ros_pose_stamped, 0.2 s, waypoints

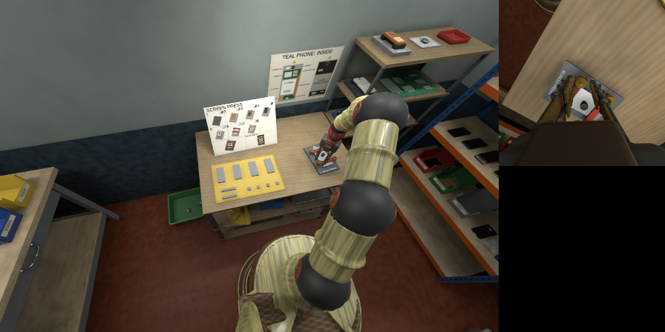R 605 -299 79, 0 0 -100, 66 75 0, 34. Base. Camera 48 180 966, 53 -6 -84, -11 -99 0
pose: {position: {x: 0.6046, y: -0.2995, z: 0.0794}, orientation: {x: -0.352, y: -0.936, z: -0.001, w: 0.002}}
gripper: {position: 0.0341}
base: {forward: 0.0000, left: 0.0000, turn_left: 0.000}

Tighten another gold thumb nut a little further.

pose: {position: {x: 0.6043, y: -0.2999, z: 0.0683}, orientation: {x: -0.352, y: -0.936, z: -0.001, w: 0.001}}
base: {forward: 0.0002, left: 0.0000, turn_left: 0.000}
